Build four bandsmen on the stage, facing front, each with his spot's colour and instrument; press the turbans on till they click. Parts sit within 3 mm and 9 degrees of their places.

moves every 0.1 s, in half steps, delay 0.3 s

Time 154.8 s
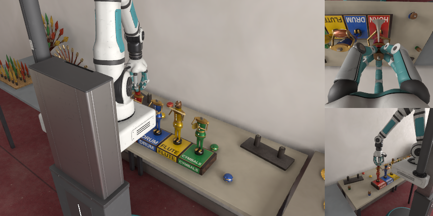C532 R468662553500600500502500600022t500481646i518494646m511515647r489516647l482494646e459527482

Rt500512494i483504491m489484490r509484490l516507491
Rt500504498i494501497m496494497r503494497l506502497
Rt500499500i501500500m500501500r500501500l499500500
hold
Rm500500499r500501500
Rt500499500i501500500m500500499l500500499
Rt500497500i503499500m502502500r498502500l498499500
Rt500493499i507497499m505507499r495505499l493498499
Rt500491500i509496500m507509500r494508500l490497500
Rt500491500i509497500m506508500r494507500l491497500
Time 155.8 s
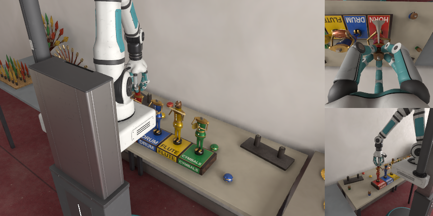C532 R468663553500600500502500600027t500478647i521494647m512517647r488518647l479493647e459527482

Rt500495500
Ri503499500
R500496498
R500486498
R500470498
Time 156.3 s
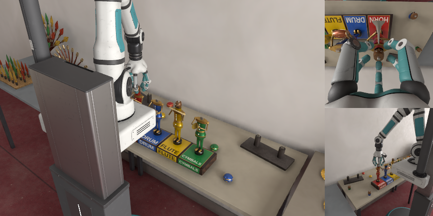C532 R468663553500600500502500600049t500467646i531490646m519526647r481526647l469490646e459527482

R494450499
R481438502
R459454507
R438480513500498500500
R416506520
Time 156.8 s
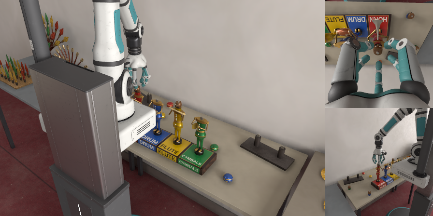C532 R467655553500600500502500600050t500467646i532490646m520527647r480526647l469490646e458527477

R401528523
R400550524
R407568522500498502500
R420584517
R433596516502498502500
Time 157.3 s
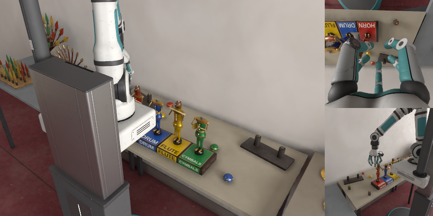C532 R445655558501600500502500600050t500467646i532490646m520527647r480526647l469490646e455527479

R446604512
R457610509502498500500
R470614505
R481612502502498502500
R490596500
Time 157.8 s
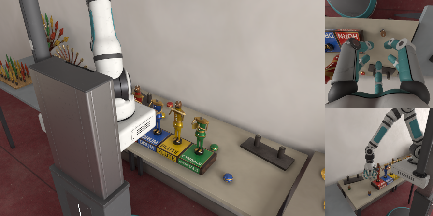C532 R426680563501600499500501600050t500467646i532490646m520527647r480526647l469490646e445535503

R496578499
R500554500
R500532498
R501514496
hold
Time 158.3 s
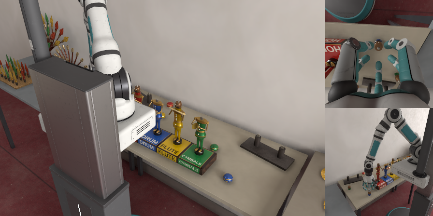C532 R421707564500600499499501600050t500467646i532490646m520527647r480526647l469490646e436550523

hold
hold
R502506498500494500500t500503500i497501500m498497500r503497500l503501500
R504514499500488500500t500504500i496501500m497496500r504496500l504502500
R502520498500486500500t500504500i496501500m497496500r504496500l504502500
R500522498502488500500t500504500i495501500m497495500r503495500l504502500
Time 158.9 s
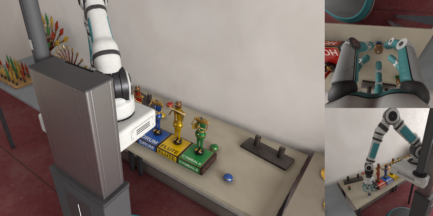C532 R421710564500600500499500600050t500467646i532490646m520527647r480526647l469490646e435553526

R500520498502492500500t500504500i495501500m497495500r503495500l504501500
R502514498500494500500t500504500i495502500m497495500r503495500l504501500
R502508498t500504500i495502500m496495499r504495499l505501500
R500506498t500504500i495502500m496495499r504495499l505501500
Rt500504500i495502500m496496500r503496500l505501500
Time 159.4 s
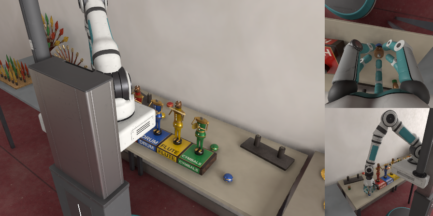C532 R422716564500600500488500599036t500473646i526491647m516521647r485520647l474492646e434558530

Rt500504500i495502500m497496500r501498500l505502500
Rt500499500i500500499m500501500r500501500l502501500
Rt500506497i491503495m495493495r506492495l508503496
Rt500512493i483506490m490485489r511485489l516505490
Rt500516491i477507486m486481486r514480485l522507486
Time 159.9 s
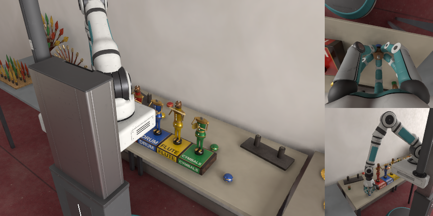C532 R422717564500600500487500599025t500478647i520493648m511516647r488516647l480493647e434559531

Rm487482487
R500494498r513482487
R500482498i479508487
R501466496
R503442495500502500500
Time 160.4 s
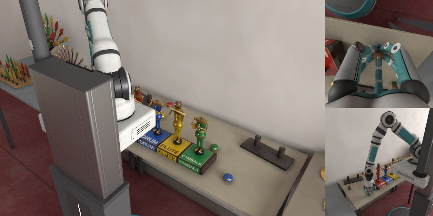C532 R422717564500600500487500599021t500479646i519493646m510515646r489514646l481494646e434559531

R507418495500506500500
R512396494500510500500
R516384491500512500500
R525382487500514500500
R534384485500514500500
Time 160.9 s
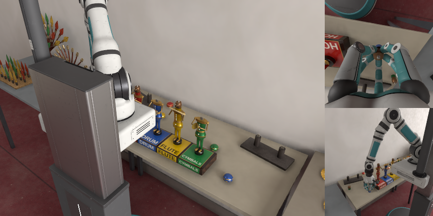C532 R422705564500600500489500599022t500479646i519494646m510515646r489514646l481494646e437550523

R543388481498514500500m489482487l521506487
R550394477498514498500
R562402473498514498500
R573408469500514500500
R584418464500516500500
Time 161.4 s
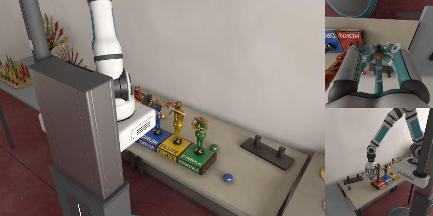C532 R430673561499600500502500600021t500479646i519494646m510515646r489514646l481494646e448532497

R593430462498516500500
R600448459498514500500
R606464456498514498500
R611480453498514498500
R613494452498514498500
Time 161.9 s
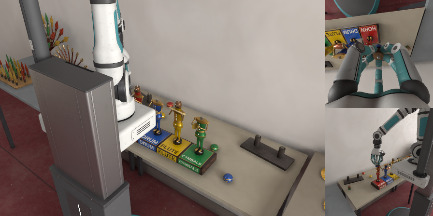C532 R451649552499600501516499599021t500479646i519494646m510515646r489514646l481494646e456526470

R611512455498514498500
R602530458498512498500
R579546467500508498500
R552552479
R525544489
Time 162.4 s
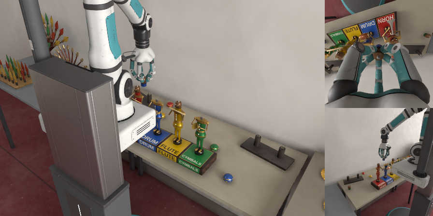C532 R480645540499600500529500596021t500479646i519494646m510515646r489514646l481494646e454526459

R509530496
R503514497
R500504498m490482488l521505487
R500500498
hold
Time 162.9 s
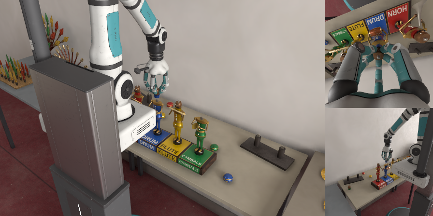C532 R492656535500600500532500595021t500479646i519494646m510515646r489514646l481494646e457526468

hold
R502500500498502500500
R503502503496502501500
R502506500
R502512498
R500514498
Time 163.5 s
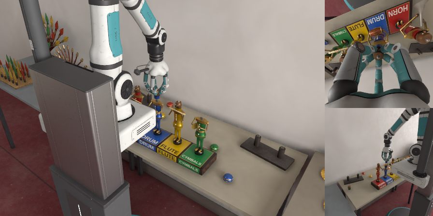C532 R492657535500600500533500595021t500479646i519494646m510515646r490514646l481494646e458526468

R500514498
R500514498
R502512498
R502510498
R500506498
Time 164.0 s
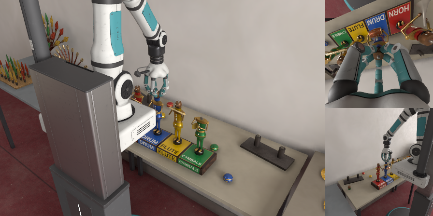C532 R492661535500600498533502594021t500479646i519494646m510515646r490514646l481494646e460526472

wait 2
Rt500512495i484507491m492486492r510487492l516504491
Rt500504498i494502497m497495497r504495497l506501497
Rt500499500i501500500m501500500r499500500l499500500
hold
Rm500501500r500501500
Rt500500499i500500499m500501500r500501500l500500499
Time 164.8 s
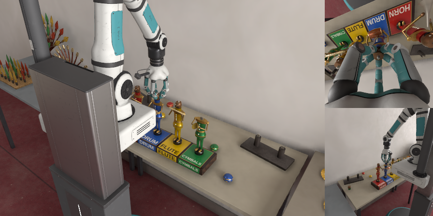C532 R493663535500600498533502594023t500478646i520493646m511515646r489515646l481494646e461526474

Rt500497499i502499499m502502499r499502499l498499499
Rt500492500i507498500m506507500r495508500l493497500
Rt500489500i511497500m508510500r492510500l489496500
Rt500493501i509497501m506508501l491497501
Ri505499501
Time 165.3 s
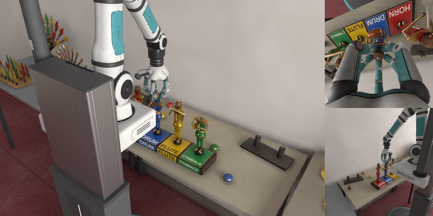C532 R493663535500600498533502594028t500475646i522493646m513517646r488517646l478493645e461526474

hold
R500496498r500501500
R501484496
R500470498
R500454500
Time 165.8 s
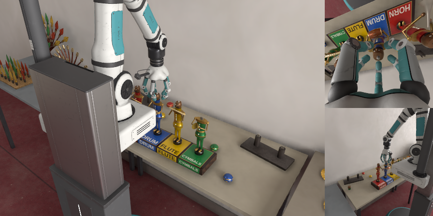C532 R493663535500600498533502594050t500467647i532490647m519526647r480526646l469490646e461526474

R494446507500502500500
R477446530500512500500
R459454554500522500500
R446474576500538500500
R437496588500552500500
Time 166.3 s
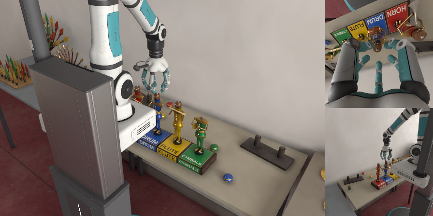C532 R491652537500600499535501594050t500467647i532490647m519526647r481527646l469490646e457526467

R432514593500562500500
R429524597502566500500
R429534597502566500500
R431540595502566500500
R432548593504566501500
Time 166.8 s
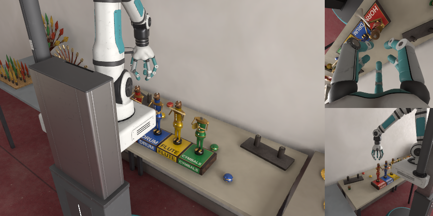C532 R474650560501600498573501569050t500467647i532490647m519526647r481527646l469490646e459527478

R433554589504566501500
R435558588502566500500
R437564586502566500500
R438570584504566501500
R441574581504566501500
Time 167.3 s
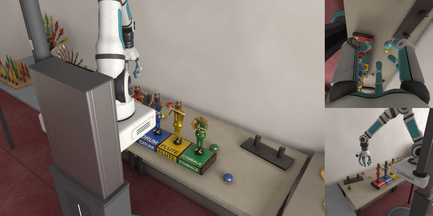C532 R455662587500600498599500513050t500467647i532490647m519526647r481527646l469490646e456535505

R444580575502566500500
R447586572502566500500
R452592565504564501500
R461596555504558501500
R471590538502540500500
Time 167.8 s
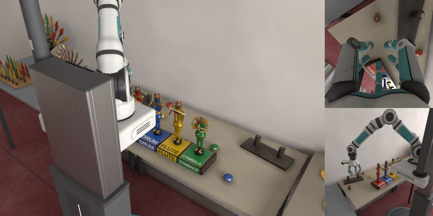C532 R438683610500600498588499452050t500467647i532490647m519526647r481527646l469490646e449554529

R484578523502522500500
R494556509504510501500
R500536502
R500516498
hold
